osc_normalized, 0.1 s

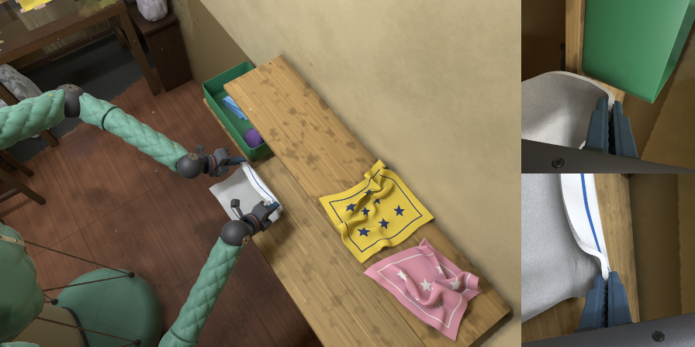R 873 -183 858, 84 20 -50, 49 11 86, 3. L 872 34 858, 85 -14 -50, 50 -8 86, 3. Base. Camera 595 -554 2079, 23 37 -90, 84 -55 -2

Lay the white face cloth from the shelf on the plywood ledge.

[-0.028, 0.000, -0.015, 0.000, 0.000, 0.000, 0.98, -0.026, 0.003, -0.020, 0.000, 0.000, 0.000, 0.94, 0.000, 0.000, 0.000]
